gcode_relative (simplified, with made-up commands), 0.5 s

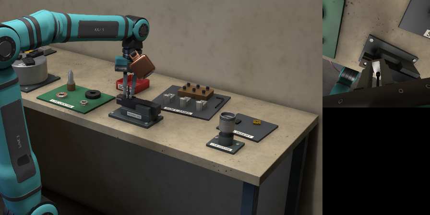R 459 183 945, -13 -12 -98, 95 -29 -9, 17. Base. Camera -114 -1484 1679, 35 84 -41, 93 -38 2

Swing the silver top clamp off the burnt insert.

G91 G1 X2.0 Y-0.7 Z-0.7 A-0.7 B-1.0 C-6.0 S0.0
